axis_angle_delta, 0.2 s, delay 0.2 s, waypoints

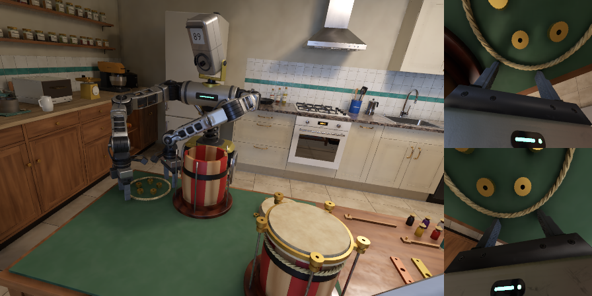R 545 -200 24, 0 0 -100, 64 77 0, 77. L 391 -68 23, 0 0 -100, -65 -76 0, 77. Base. Camera 1272 341 572, -91 -19 -36, -23 97 8

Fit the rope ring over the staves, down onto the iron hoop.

right position: 0.0 0.2 0.0; gripper: 6.0
left position: 0.0 -0.2 0.0; gripper: 6.0
base: 0.0 0.0 0.0
